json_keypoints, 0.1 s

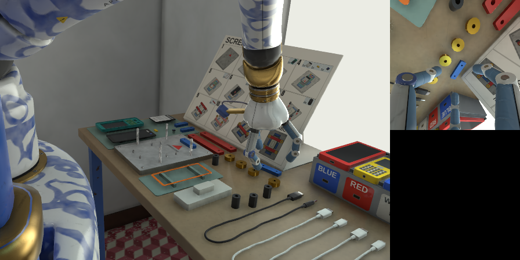R 162 -525 46, 11 -27 -96, 40 -87 29, 71, tips 0 -38 146, 40 24 146, -40 23 146. Base. Camera -441 -117 359, 88 -33 -35, -33 -94 6
{"arm": {"points": [148.6, -492.7, 161.2, 144.0, -485.3, 33.1, 180.6, -564.6, 59.8], "thumb": [0.0, -37.8, 145.8], "index": [40.3, 23.5, 146.1], "middle": [-40.3, 23.4, 146.3]}, "base": [0.0, 0.0, 0.000]}

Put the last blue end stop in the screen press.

{"arm": {"points": [148.6, -492.7, 161.3, 144.7, -486.8, 33.7, 180.0, -563.1, 59.3], "thumb": [0.0, -31.0, 143.9], "index": [39.8, 23.3, 146.1], "middle": [-40.7, 23.5, 146.3]}}
